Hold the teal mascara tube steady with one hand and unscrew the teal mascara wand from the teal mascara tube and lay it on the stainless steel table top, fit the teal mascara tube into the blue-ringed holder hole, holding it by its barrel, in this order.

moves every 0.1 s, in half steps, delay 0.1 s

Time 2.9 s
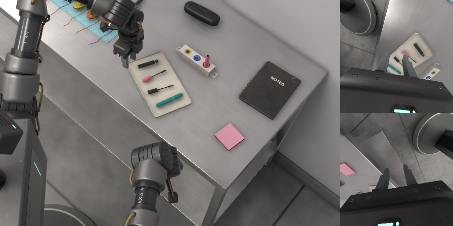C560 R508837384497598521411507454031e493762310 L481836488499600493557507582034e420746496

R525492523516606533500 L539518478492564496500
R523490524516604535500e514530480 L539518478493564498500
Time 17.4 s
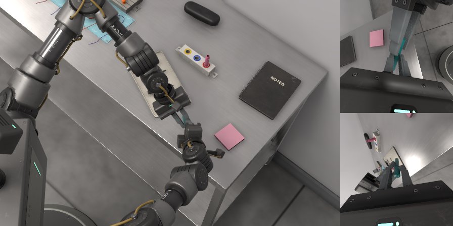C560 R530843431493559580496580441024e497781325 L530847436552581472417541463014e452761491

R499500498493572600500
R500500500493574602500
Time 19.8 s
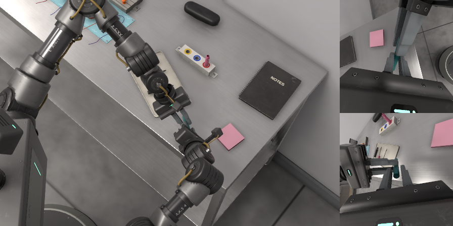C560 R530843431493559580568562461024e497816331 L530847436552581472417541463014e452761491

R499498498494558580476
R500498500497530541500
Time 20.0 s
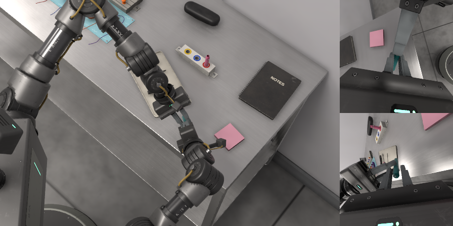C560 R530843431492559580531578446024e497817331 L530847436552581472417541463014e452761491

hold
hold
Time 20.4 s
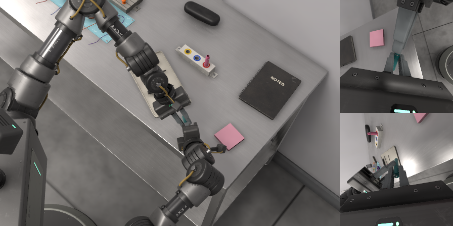C560 R530843431492559581519580443014e497817331 L530847436552581472417541463014e452761491

R500500500507434411500
R499500498507428400500
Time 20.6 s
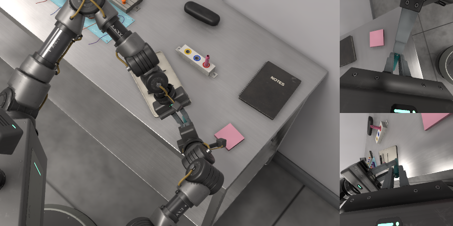C560 R530843431492559580541576449014e497816331 L530847436552581472417541462014e452761491

R499498498507428400500
R499500498509424397500e509476476
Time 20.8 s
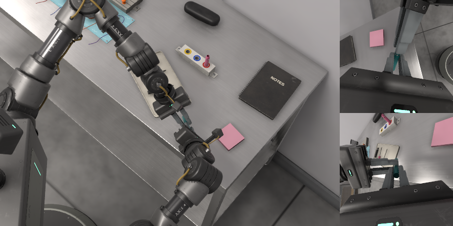C560 R530843431493559580582550471014e498815329 L530847436552581472417541463014e452761491

R500500500508424396500
R500500500507426398500
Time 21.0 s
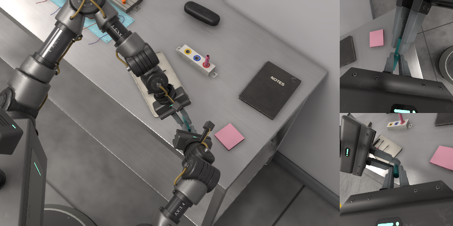C560 R530843431492559581598517497014e499813327 L530847436552581472417540462014e452761491

R502498499507426398500
R502498499507428400500
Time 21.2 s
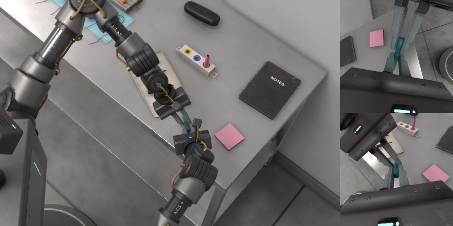C560 R530843431492559581595481523014e500810325 L530847436552581472417541462014e452761491

R501498497509426397500
R501498497509426397500
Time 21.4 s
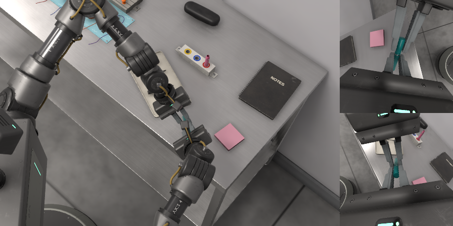C560 R530842431492559581574449545014e501807323 L530847436552581472417541462014e452761491

R499498498509426397500
R500498500507428398500
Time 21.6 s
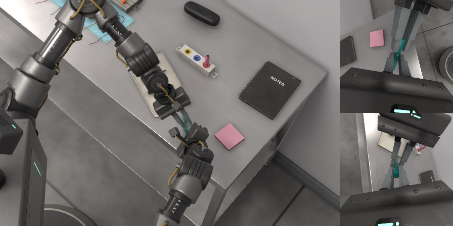C560 R530842431492559581536426557014e501805322 L530847435552581472417541462014e452761491

R500498500507428398500
R502498499509426397500
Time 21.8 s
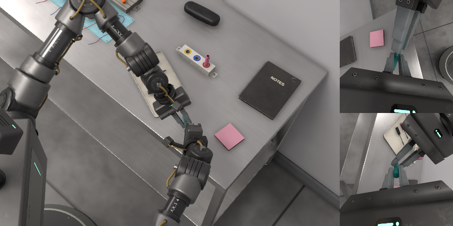C560 R530842431492559580504420559014e501801320 L530847435552581472417541462014e452761491

R502498499509426397500
R501498497509426397500
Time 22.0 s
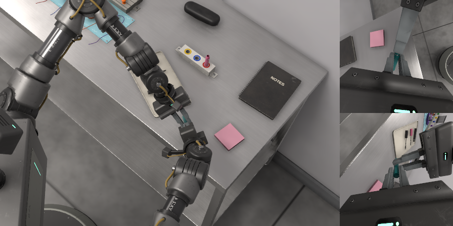C560 R530842431492559580451428548014e501798320 L530847436552580472417541462014e452761491

R502498499509426397500
R500498500509428397500
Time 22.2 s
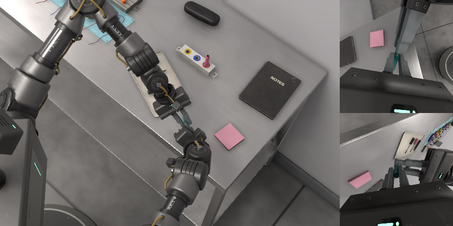C560 R530842430492559580418451528014e501794319 L530847435552581472417541462014e452761491

R500496500509428397500
R500496500509426397500e489460510
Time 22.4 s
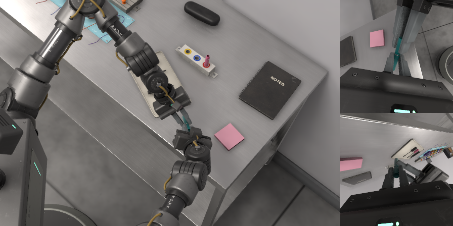C560 R530843430492559580401484502014e501791320 L530847435552581472417541463014e452761491

R500496500507428400500
R500498500509426397500
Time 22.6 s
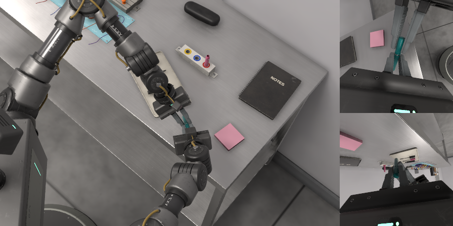C560 R530842430492559580405519477014e500787321 L530847435552581472417541463014e452761491

R500496500509426397500e493480509
R501498497509426397500e498490505
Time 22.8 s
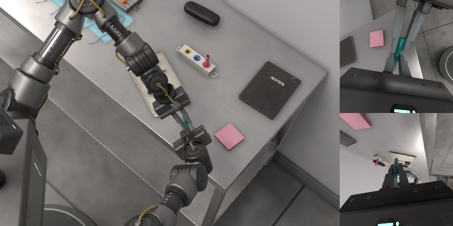C560 R530842430492559580427551455014e498784322 L530847436552581472417541463014e452761491

R501498497509426397500
R501498497507426400500
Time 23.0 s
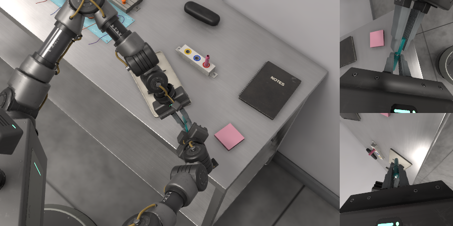C560 R530842430493559580454569445014e498783323 L530847435552580472417541463014e452761491

R500496500506442421500
R498498501504470458500
